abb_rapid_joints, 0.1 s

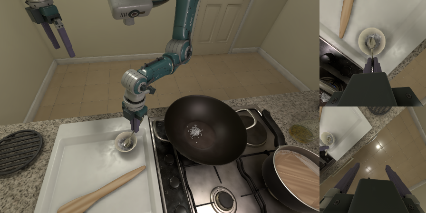R joints 87 29 -86 98 88 -93 69, 345 -94 290, 0 0 -100, 0 -100 0, 80. L joints 16 12 -8 82 14 -90 7, 354 221 67, 10 -2 -99, 1 -100 2, 6. Torso joints 795. Camera 562 460 575, -54 -34 -77, -57 82 4
T_ROB_R: MoveAbsJ [87.2,28.6,-85.6,98.0,87.9,-93.4,69.2], vmax, fine, tool0;
T_ROB_R: g_MoveTo 80.0;
T_ROB_L: MoveAbsJ [15.9,12.0,-8.4,81.9,14.3,-90.4,7.4], vmax, fine, tool0;
T_ROB_L: g_MoveTo 6.0;
Set_torso [794.6];

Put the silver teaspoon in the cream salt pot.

T_ROB_R: MoveAbsJ [87.2,28.6,-85.6,97.9,87.9,-93.4,69.2], vmax, fine, tool0;
T_ROB_L: MoveAbsJ [17.3,11.7,-8.6,78.7,14.4,-89.3,6.9], vmax, fine, tool0;
T_ROB_L: g_MoveTo 0.0;
